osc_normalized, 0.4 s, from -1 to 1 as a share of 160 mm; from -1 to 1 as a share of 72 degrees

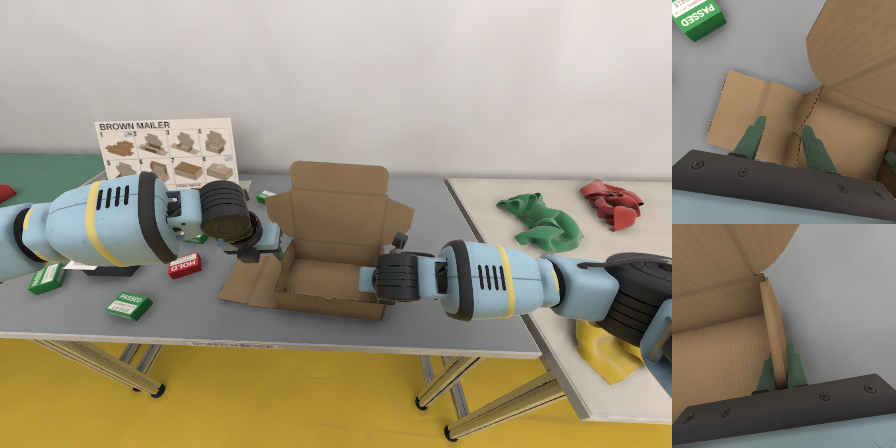R 527 -110 25, 52 -5 -85, -11 -99 -1, 9. L 559 162 94, 34 -7 -94, -2 -100 7, 50. Base. Head 0 42. Camera 196 0 519, 74 0 -67, 0 -100 0

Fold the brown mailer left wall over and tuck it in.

[0.000, 0.000, 0.000, 0.000, 0.000, 0.000, 1.00, 0.009, 0.448, 0.015, -0.203, 0.289, 0.340, 0.09, 0.000, 0.000, 0.000, 0.000, 0.000]
